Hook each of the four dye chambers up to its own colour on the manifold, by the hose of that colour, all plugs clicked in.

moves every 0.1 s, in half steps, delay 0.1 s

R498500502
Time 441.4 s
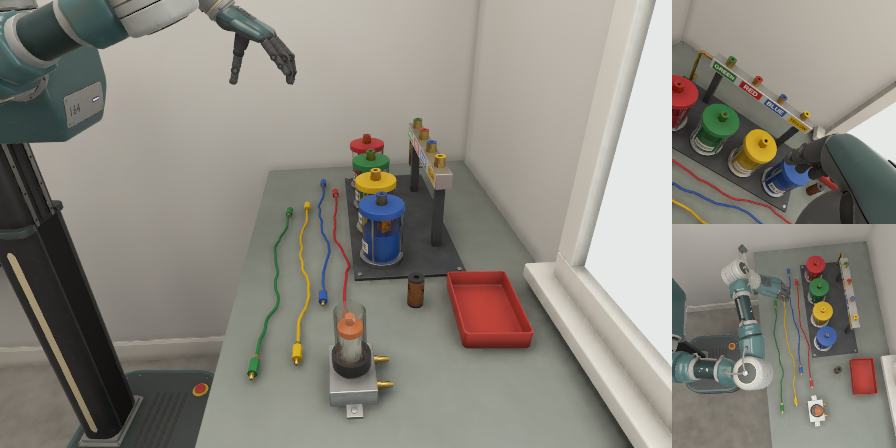C529 R460547488499600500600501495096t515488623i521606624m504606625r487607622l472604602e441501406

hold
Ri501500500r500489501l500498501
Ri502500500m501500500r500458494l502476507
Rm502500500r502436467l506446496
Rm502500500r503448447l507438468
Ri501500500r502475456l504461454
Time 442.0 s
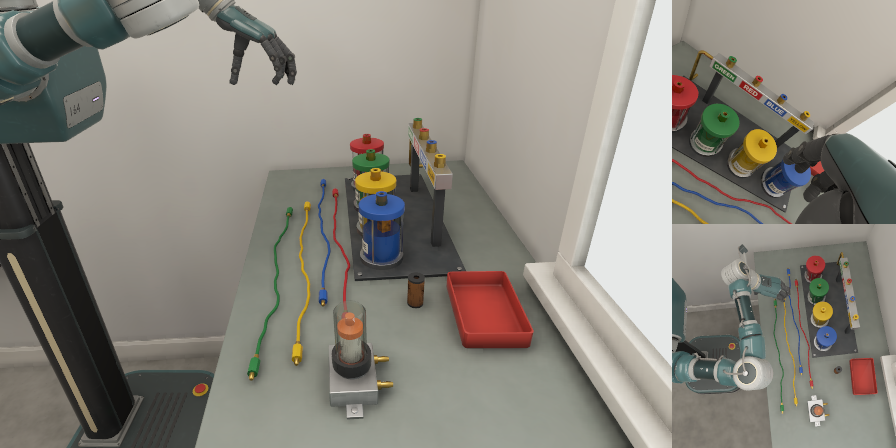C529 R460547488499600500600501495096t515488623i523605624m505606625r488564615l474578609e441501406

Rl502488462
hold
Ri500498501r500501495l501500494
R511516489506500495500t500506501i500491501m500494500
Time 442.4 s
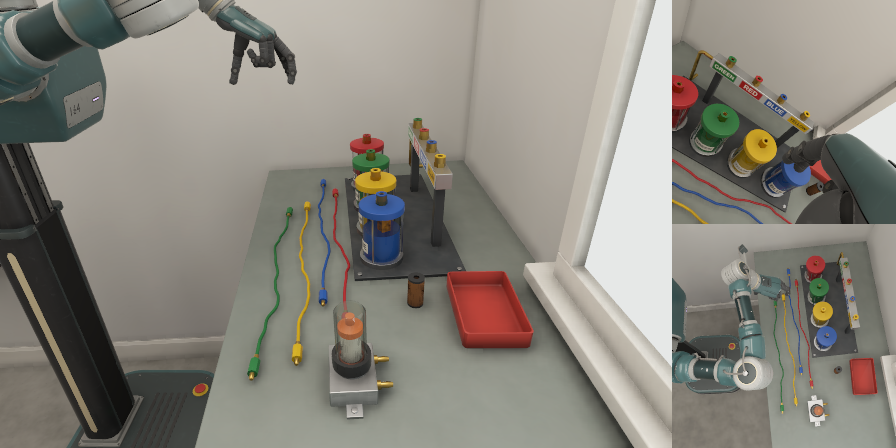C529 R460547487499600500600501495096t515488623i524605624m506606625r490539571l479539562e441501406

R533544469515498492500t500511501i500486501m500488500l500500499
R546566455521496490500t500512501i500488500m500488500
R548574453523498488500t500513500i500490499m500488500
R539580462523498488500t500513500i500489500m500488500
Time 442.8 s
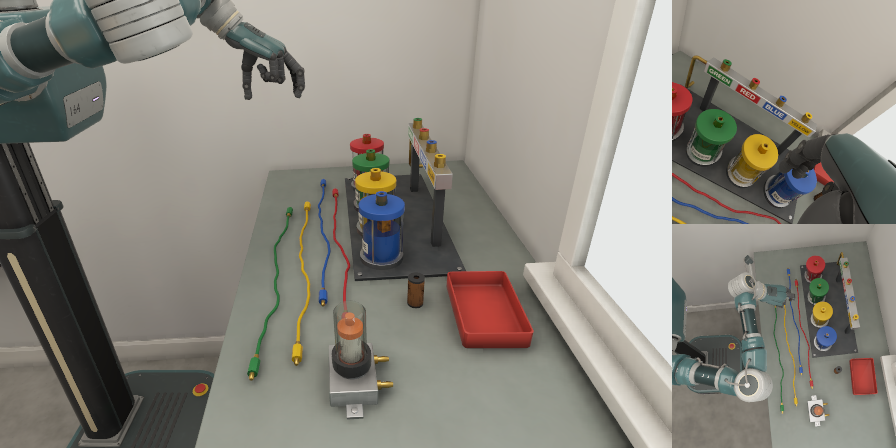C529 R467555482504599509600497496081t515498624i524592626m506596625r490540567l479539560e440509395

R527586471523496488500t500513500i500488500m500488500e474576436
R520590478523496488500t500513500i500487500m500488500
R518594482523498488500t500511500i500488500m500488500
R511572489515498490500t500510500i500495500m500488500e477558470
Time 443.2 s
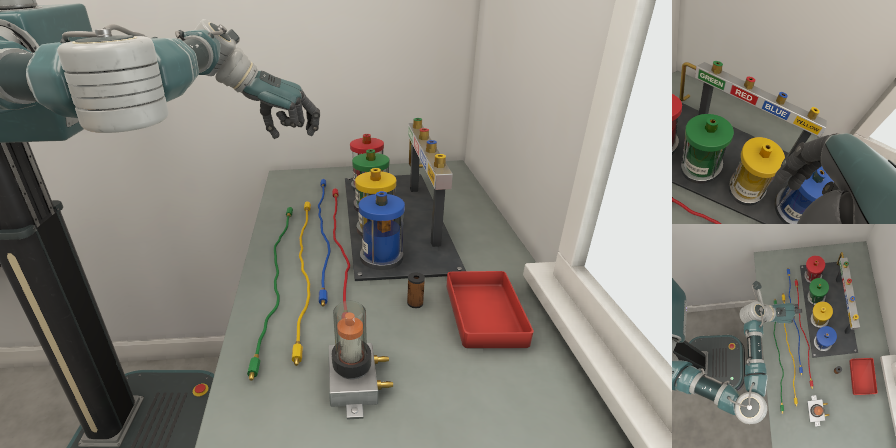C529 R474573475512596527599489497052t515513624i524578625m506582625r490540567l479539560e434526380

R504532496508500495500t500508500i500495500m500495500
Rt500502500i500497500m500495500
Rt500503500
Rt500504499i500497499m500496499r500500499l500500499
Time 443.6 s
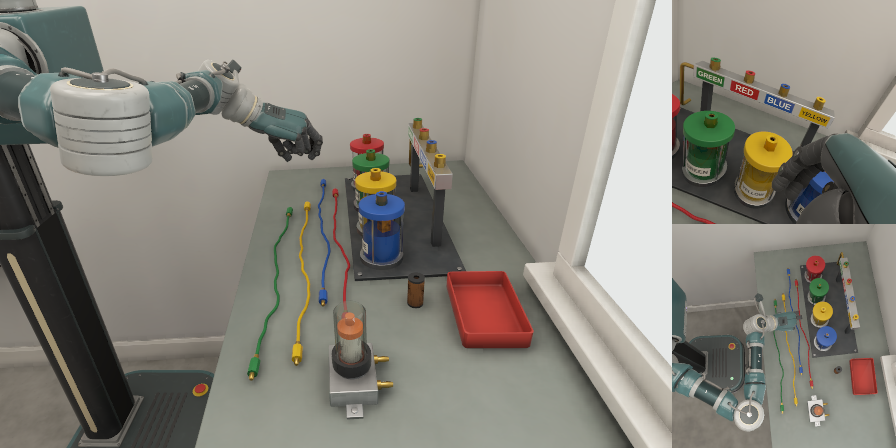C529 R476583474515593534599485497033t515523624i524570625m506572625r490540567l479539560e431534376

Rt501517496i499492498m500491497r500500497l500500498
Rt500503500i500498500m500498500r500500499l501500500
R498498502t501509498i500495499m500496499r500500498l501500499
Rt499492502i501505501m500505502r500500501l500500501
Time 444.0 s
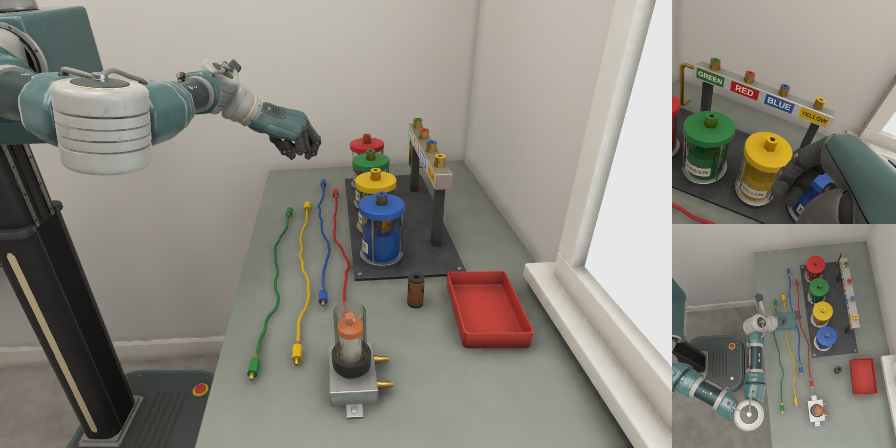C529 R476583474515593534599485497016t516533622i523564624m506564624r490540565l479539558e431534376

Rr500500501l500500501
hold
hold
B500501500
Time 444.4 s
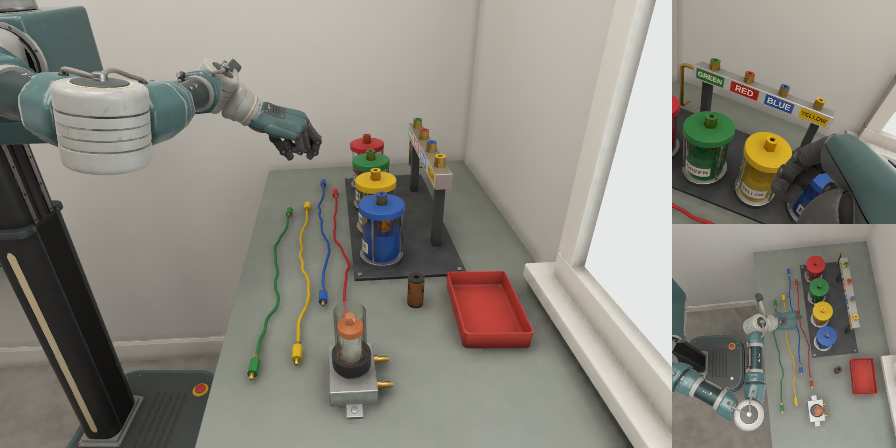C529 R476583474515593534599485497027t515526624i524569625m506569626r490540566l479539559e431534376

B502508502
B504521504
R499500508 B506535506
B508547508
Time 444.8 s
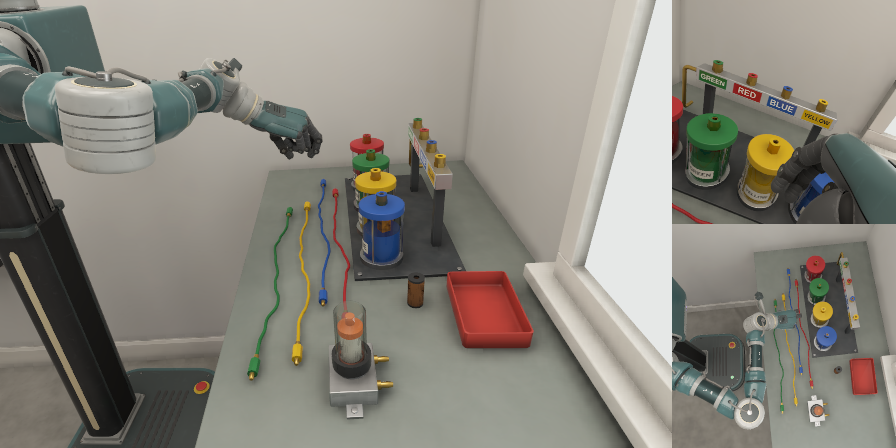C529 R477582477515593535599485497029t514525624i524569625m506569626r490540566l479539560e433534380

B509555510
B510559511
B510559511
B510555510
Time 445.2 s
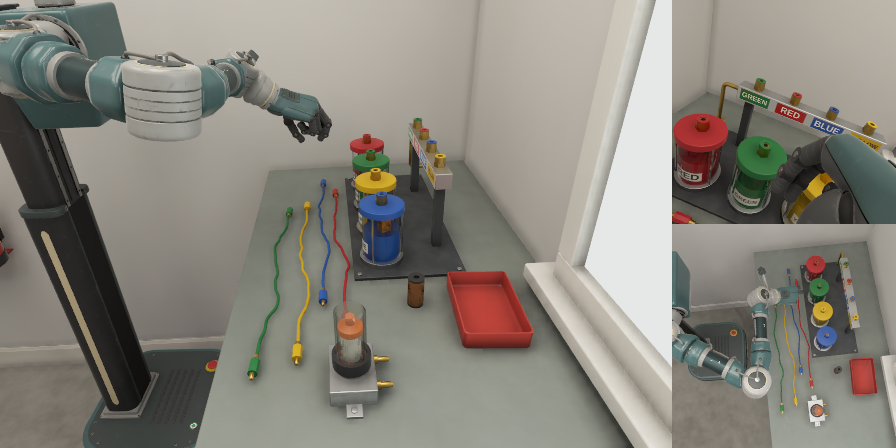C529 R481583505514593534599485500029t514525624i524569625m506569626r490540566l479539560e440534406

B508549509
B507539507
B505527505
B502513503
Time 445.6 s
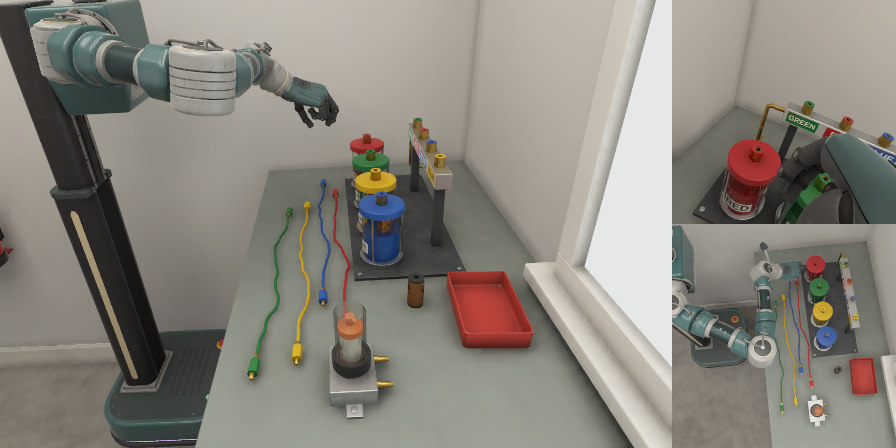C529 R485583531513593535599485503029t514525624i524569625m506569626r490540566l479539560e447534429

hold
hold
hold
hold
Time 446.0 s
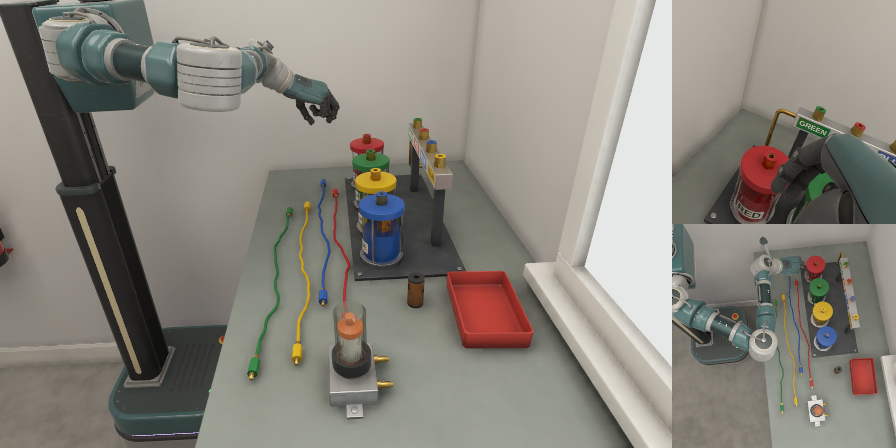C529 R485583534513593535599485503029t514525624i524569625m506569626r490540566l479539560e447534433

hold
hold
hold
hold
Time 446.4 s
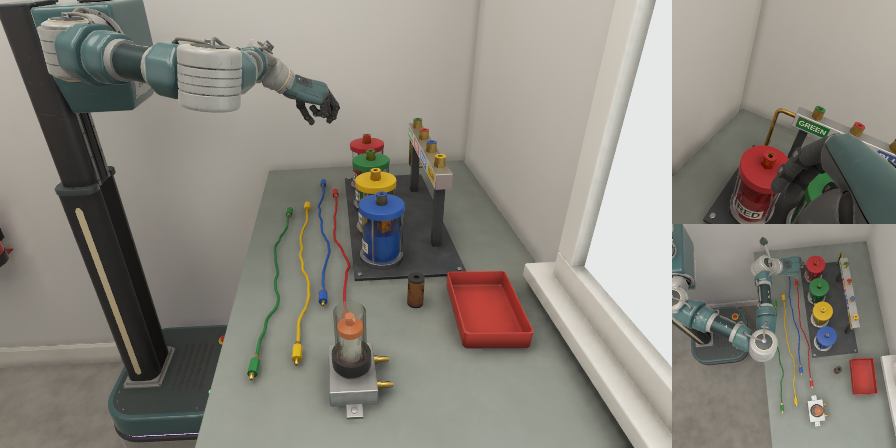C529 R485583534513593535599485503029t514525624i524569625m506569626r490540566l479539560e448534433

R498506502
R504540504
R512578503
R516596502e495554509
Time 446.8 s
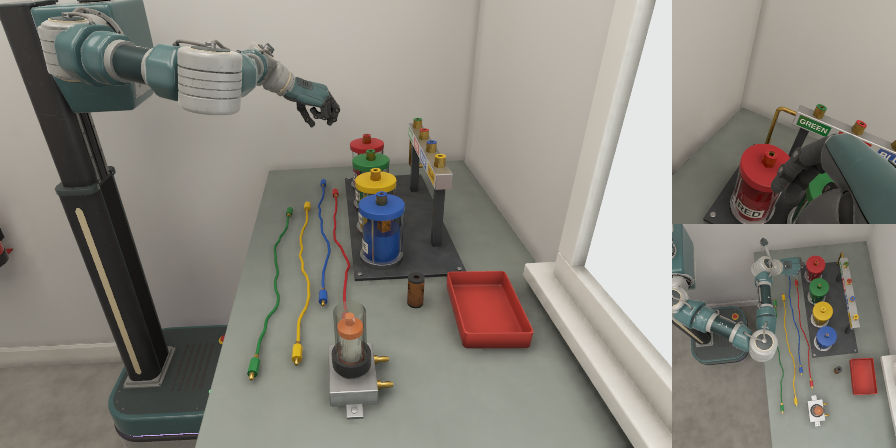C529 R486586534513593535599485503029t514525624i524569625m506569626r490540566l479539560e448536434

R514598503e495550511
R512596503e495548515
R514596503
R516594502
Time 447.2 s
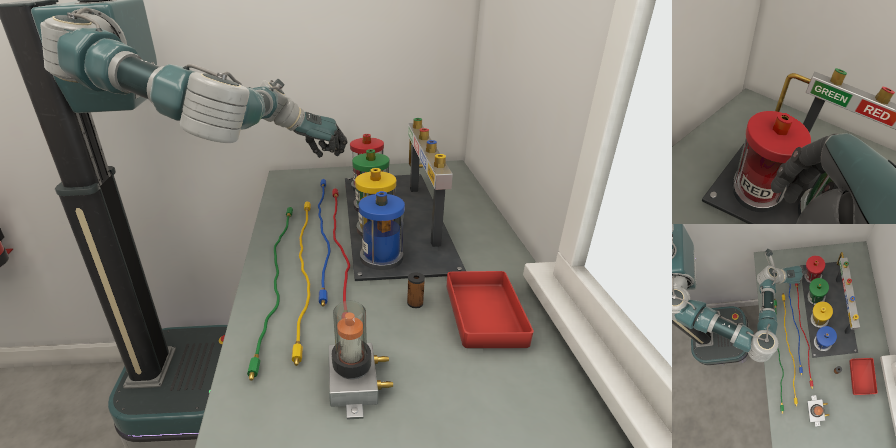C529 R489608534513593535599485504029t514525624i524569625m506569626r490540566l479539560e447547436

R512588503
R506554501e495528513
R500518502
hold
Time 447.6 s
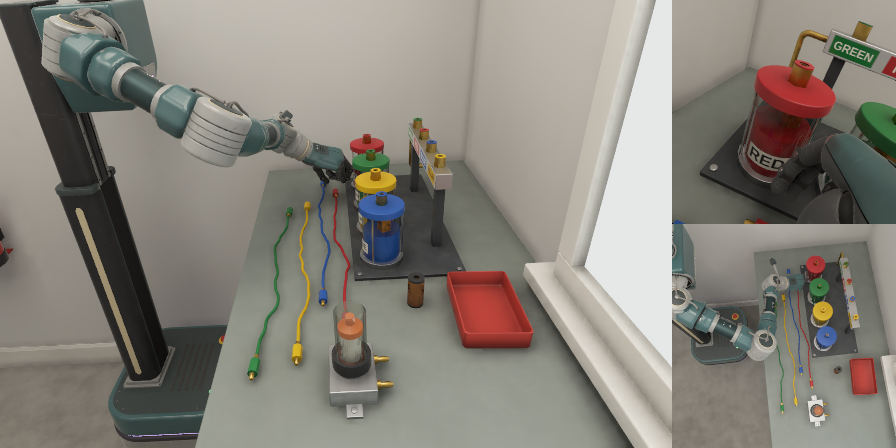C529 R492625534513593535599485504029t514525624i524569625m506569626r490540566l479539560e445557439

hold
R496522502496500500500
R494544505
R494546505
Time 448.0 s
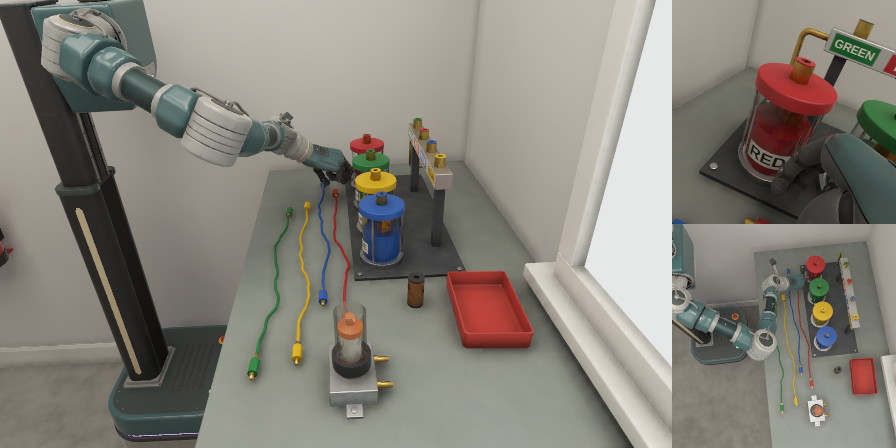C529 R492627534513593534599485504029t514525624i524569625m506569626r490540566l479539560e445558440

R498532502498500500500
R498516502
hold
Rt500499500
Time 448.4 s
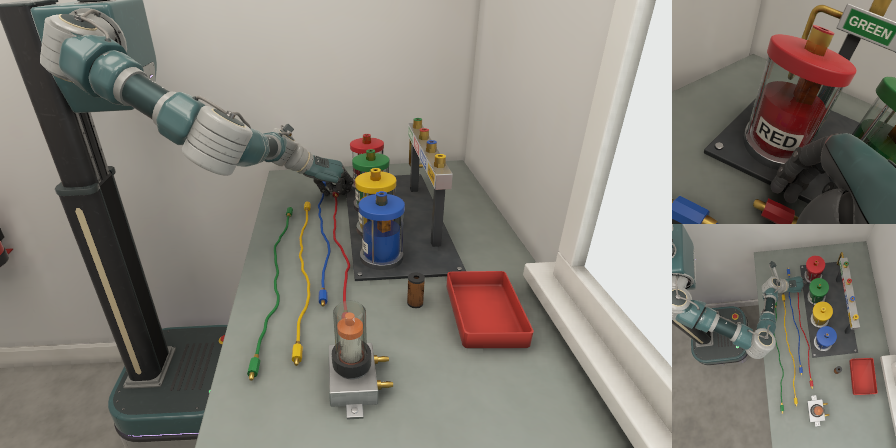C529 R492634535512594533599485504028t515526624i524569625m506569626r490540566l479539560e444562442

Rt500502500i500498500m500497499
Rt500504500i500496500m500494499
Rm500495500
Ri500496500m500496500
Rt499503500i500496500m500496500
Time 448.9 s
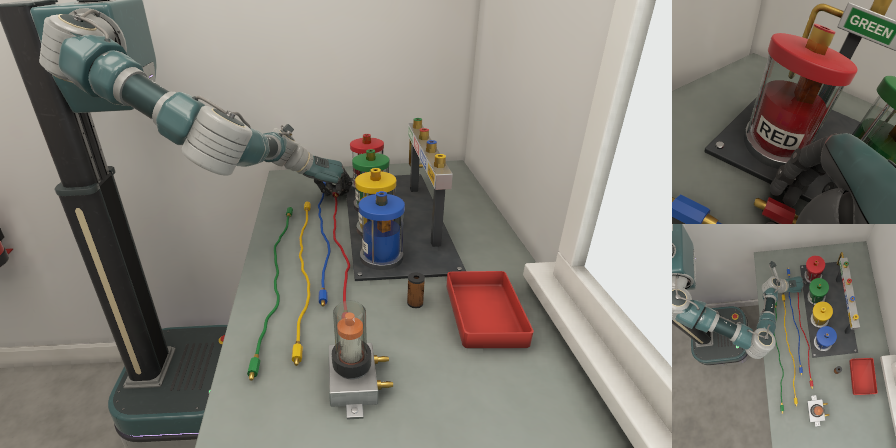C529 R492634535512594533599486504021t516529624i524566625m506564625r490540566l479539560e444562442

Ri500496500m500495500
Rt499503500i500496500
Rt499503500i500496500m501500500
R498504500t499498500i500496500m500501500
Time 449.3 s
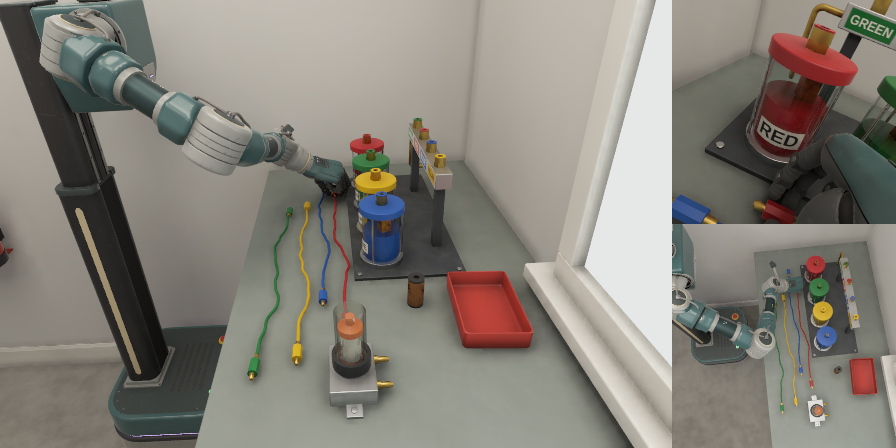C529 R492634535512594533599486504015t516531624i524561625m506560626r490540566l479539560e444562442

Ri500495500
Rt500505499i499498499m500496499
Rt500515496i498494498m500492497r500500497l500500498
Rt502525492i498491496m499488495l501500497
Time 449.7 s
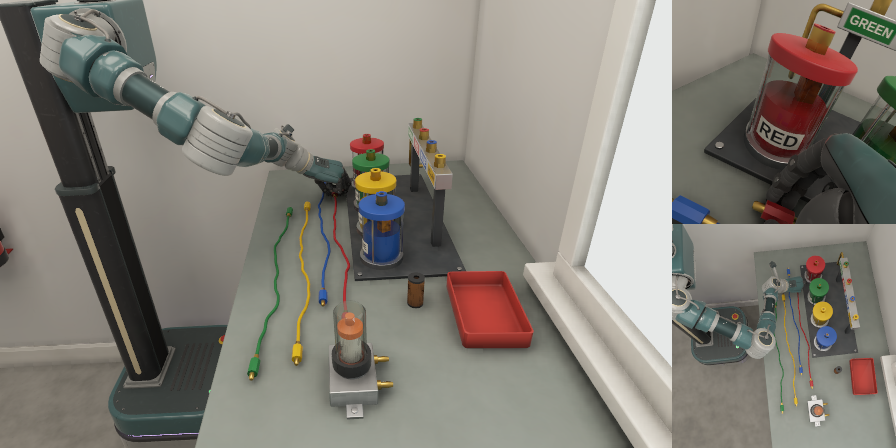C529 R492634535512594533599485504014t516531624i524558626m506561625r490540566l479539560e444563442

Rt502525491i498489496m499488495r500500497
Ri498488495m499487494r500500497l501501497
Rr500500497
Rl500500498
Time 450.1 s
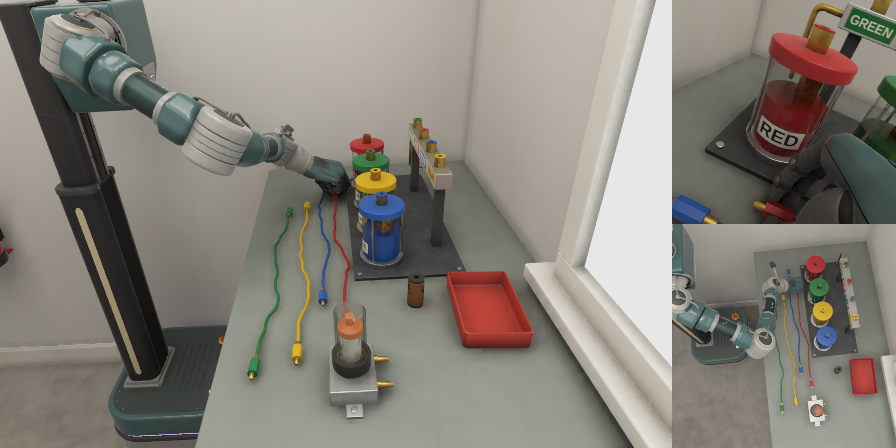C529 R492634535512594533599485504010t516534624i524559625m506559625r490540563l479539556e444563442

Rr500500497l500500498
hold
R498498500498498498500i498489496r500501497l500501498e506490501
R496470502483490490500
R493438507468480479500t501521492i498490496m500490495r500501498l500501498
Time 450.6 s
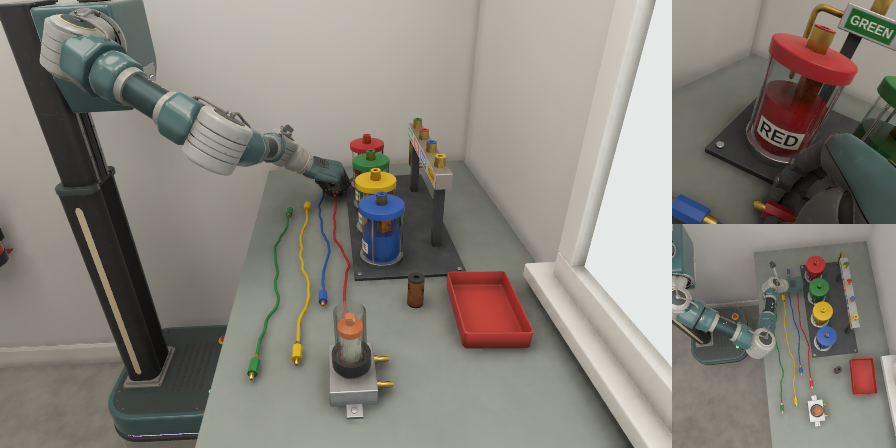C529 R492634535513594533599485505010t516534624i524558625m506559625r490540559l479540553e444562442

R489422509461476474500t500518494i498492497m500491496r500501498e529442513
R483422508459474472500t500516494l500501499e530438517
R483422508459474472500t500518493r500501499e528436517
R482424506459474474500t501521492i499491496m499490495r499502499e524438520
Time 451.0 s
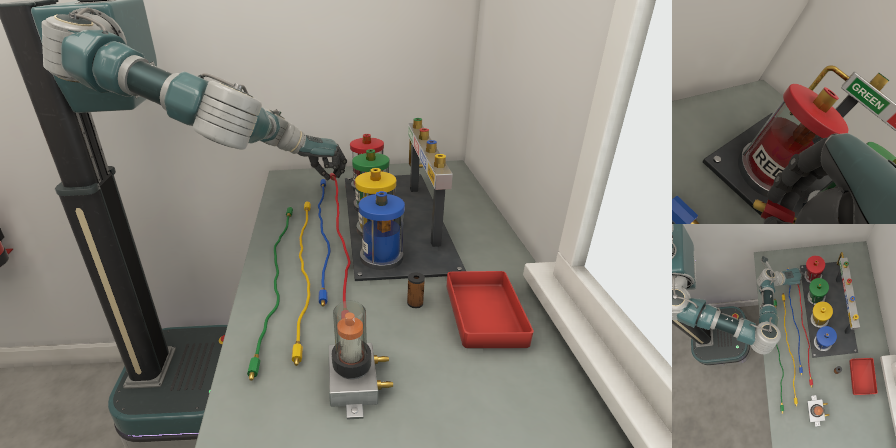C529 R490619535527596511592471527011t516533624i523558625m507559625r490541556l478541551e450550445

R485426508459474474500t501519493i499492497m499491496e522436522
R485426508459474474500t500517494e518436524
R488426505459474474500i498493498e516428521
R493428507459474474500t501518494i498492498e512430525
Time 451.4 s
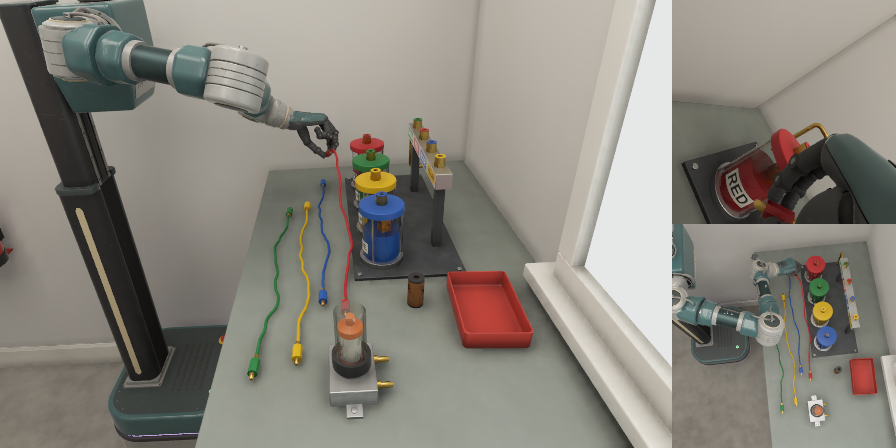C529 R488603535546588490577466554011t516533624i524558625m506559625r490543556l478542551e455537449

R503430510459476474500t500517494
R517436512459476474500t500518494i499491497e506428525
R538458518459474474500t500517494i499492497e505438530
R555474525461474472500e504456538
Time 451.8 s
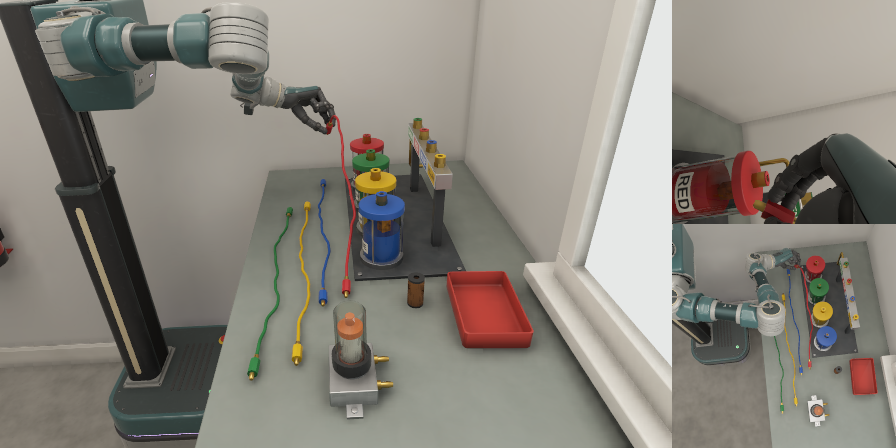C529 R490587536566571476558472577011t516533624i523559625m506559625r489543556l478542551e457521455

R565492526461474472500
R567504526459474474500t500518494e505496532
R567508526459474474500e506520520
R560512522463476475500t501521492i499491496m499490495e507538507
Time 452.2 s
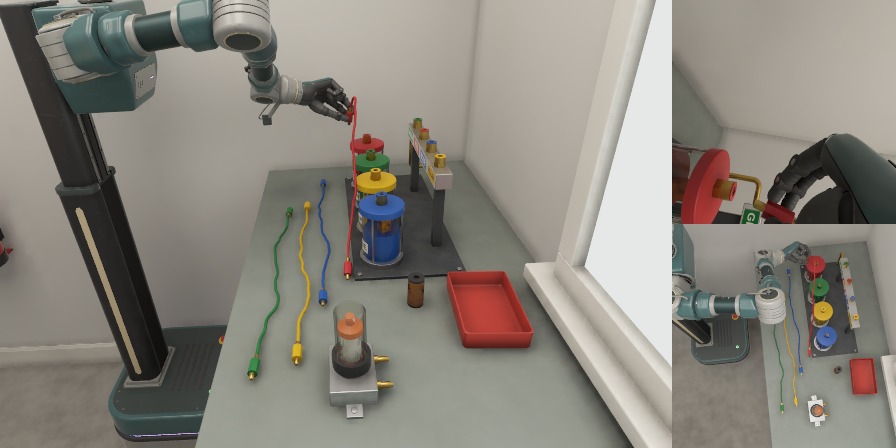C529 R505584541584548473537488592011t516533624i523558625m506559625r489543556l478542551e458515463

R535508513478486484500t501523491i498489496m499489495e504530502
R511502505t501524491m499488495e500508500
Rt500521492i498491497m500490495e500504500
R496496502500498500500t500516494i499492497m500492496
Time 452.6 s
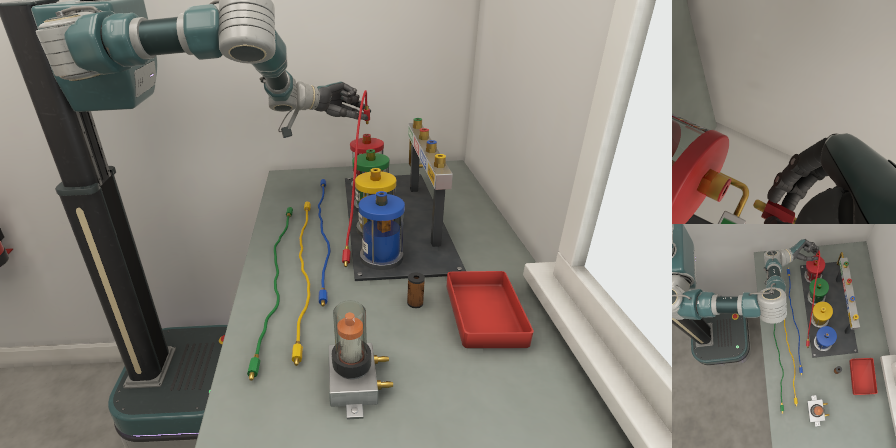C529 R514585544591532476525501597010t516534624i523558625m506559625r489543556l478542551e459520464

hold
hold
hold
R498500502
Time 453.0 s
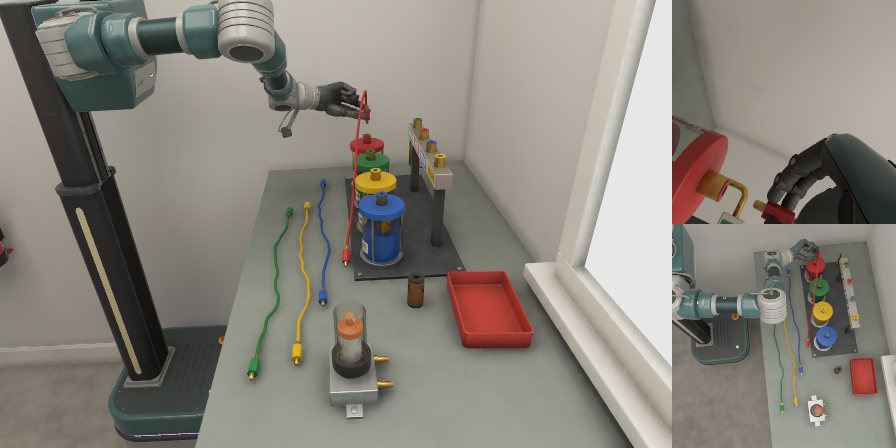C529 R514585544592533476524501597011t516533624i524558625m506559625r489543556l478542551e459520464

hold
R496500502
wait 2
R498500502
hold
R498506502498500500500
R496516502496502502500e500514500
R496524502496502504500e502526498
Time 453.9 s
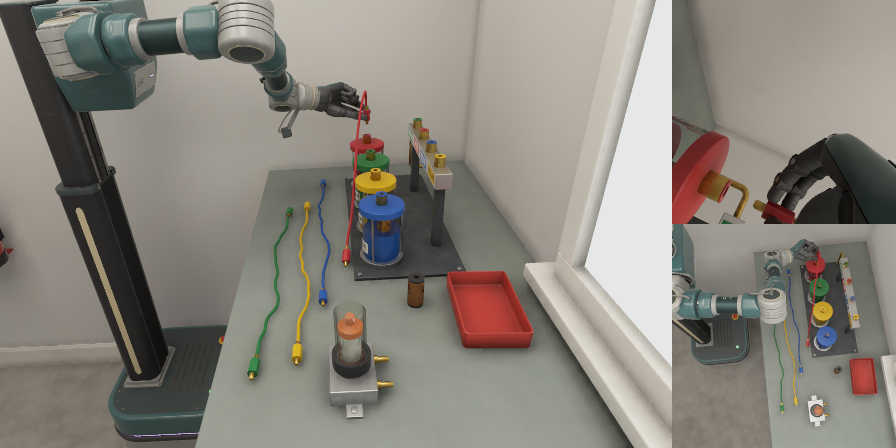C529 R514586544592533476525502597011t516533624i524558625m506559625r489543556l478542551e459520464

R496524500495500507500e504530496
R498520500
R498520502
R498512502
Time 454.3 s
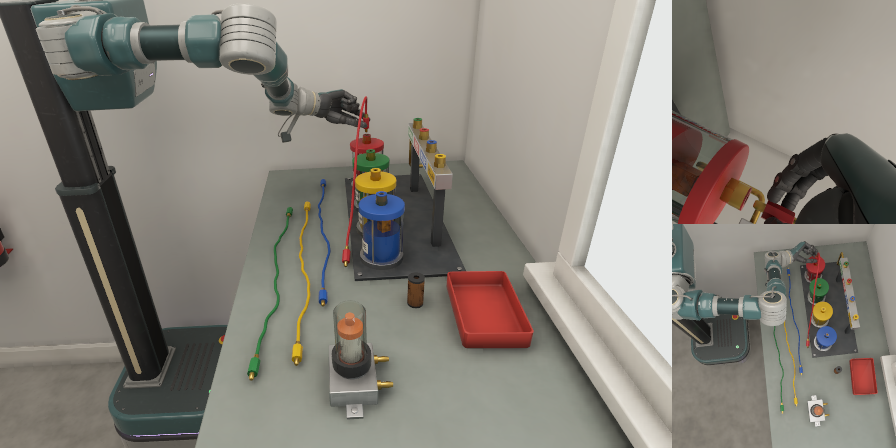C529 R513591544590535475525506597011t516533624i524558625m506559625r489543556l478542551e459525463

R498510502
R498508502
R496508502e500514498
R496512500t500520493m500491496e497526490
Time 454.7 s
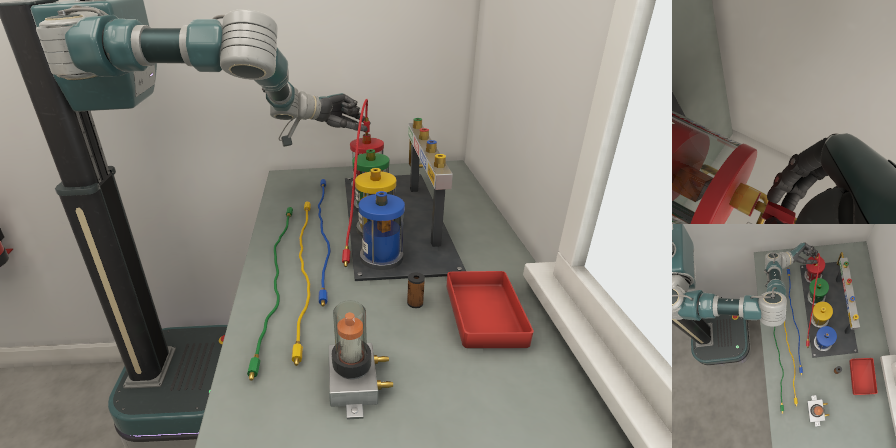C529 R514593544590535475525505597011t515533624i524558625m506559625r489543556l478542551e459527464

R498516498t501522492i499492497m500490496e497530490
R500518498t503524491i498491497m500488495e497526492
R500518496e498518496
R500508496t506524491m499487494
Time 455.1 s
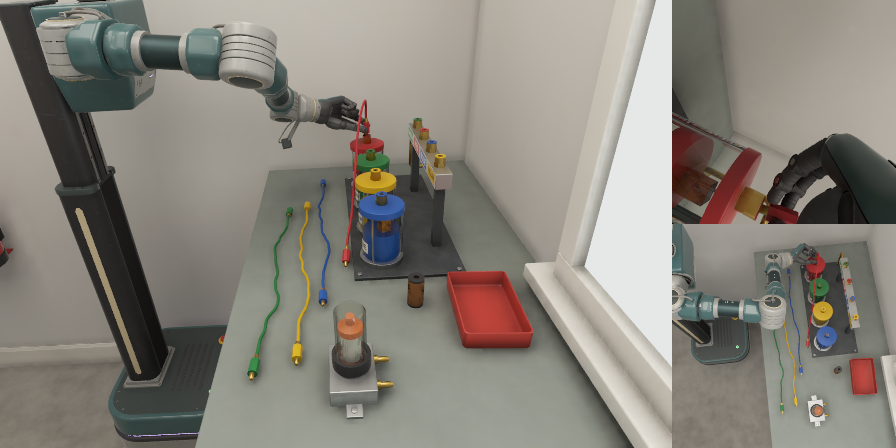C529 R513595544591534475525505597009t512534623i524557624m507560625r489543556l478542551e459532462

R500502498
R500498500
hold
hold
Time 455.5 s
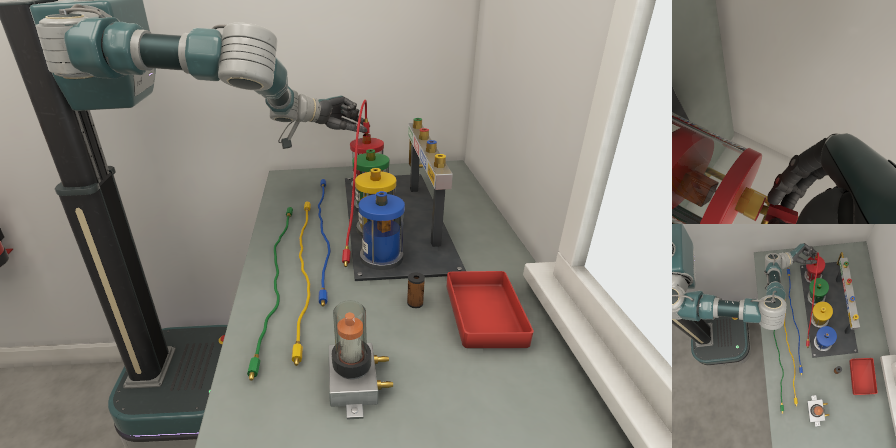C529 R513594544590535475525505597009t513534624i523557625m507560625r489543556l478542551e458532462

Rt506524491
Rt504516495i499494498m499491496
Rt501504499i500499499m500498499
Rt500499500i500501500m500501500
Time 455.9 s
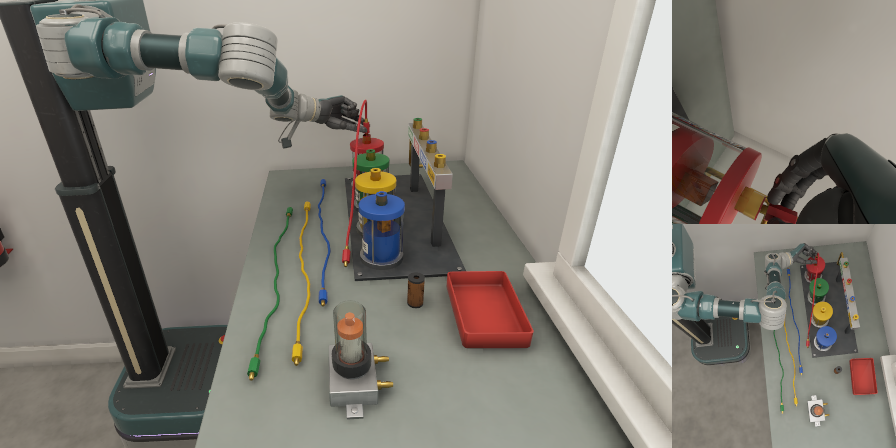C529 R513594544590535475525505597010t513534624i523557625m506560625r489543556l478542551e458532462

Rt500499500i500501500m500502500
Rt500498500i500502500m500502500
R500500500t500498500i500503500m500503500
Rt500497500i500504500m500503500
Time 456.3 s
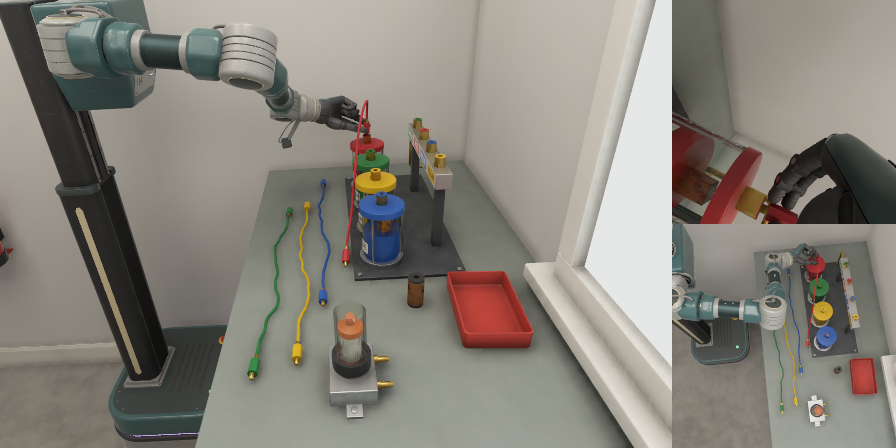C529 R513594544590535475525505597014t513531624i523559625m506562626r489543556l478542551e458532462

Rt500498499
Ri500501500
Rt501500500i500501500m500501500r500499502l500499501
R498496502501500506500i500501501r501496503l500500503
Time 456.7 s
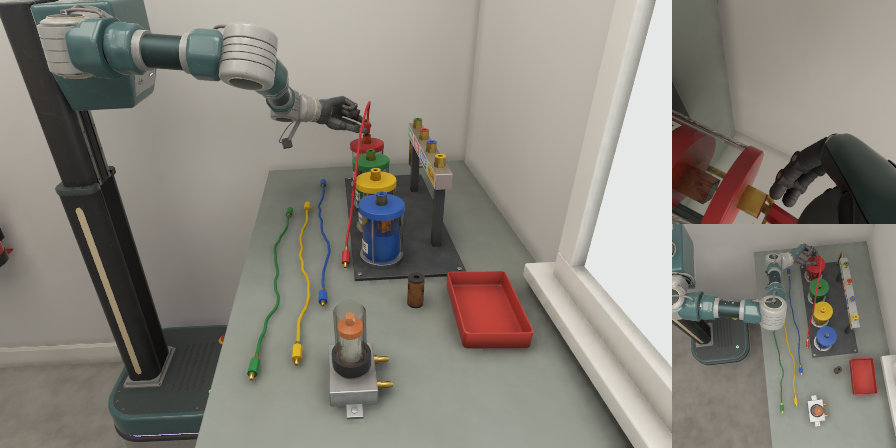C529 R514595544590535475525505597020t513529623i523562625m506564626r489543556l478542551e458532462

R502490502508500521500t502500501i500502501r500499505l500499503
R506484499513502535500r500499504l501497504
R510482497516502541500r500500503l501498503
R510484497516500543500t500501500r500500502l501499504
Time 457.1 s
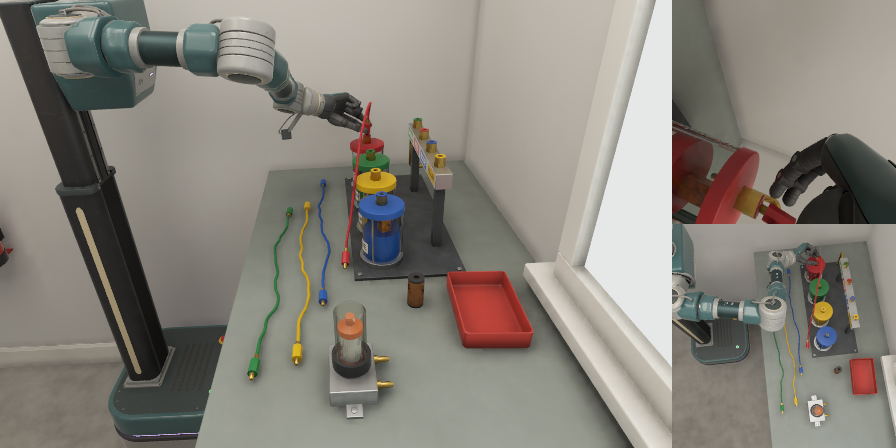C529 R514594544584549476525504597021t515528624i523564626m506565626r490541560l478540554e458528459

R506488499516500543500r500500502l501500502e497452492
R504492500516502537500r500500502e498456500
R500496502508500521500r500500502
hold
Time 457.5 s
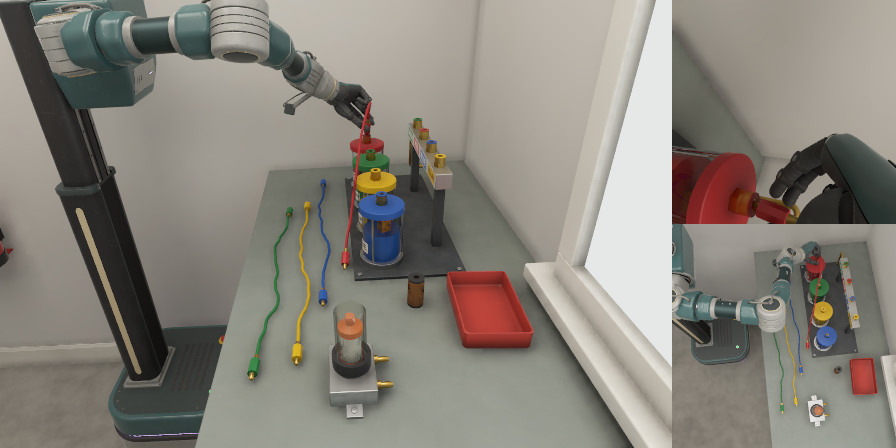C529 R516592543565574483525500597021t515528624i523564626m506565626r490540563l479539558e457518457

R498498502500500500500
hold
R498500500502500500500
R500496496510500497500t500502500
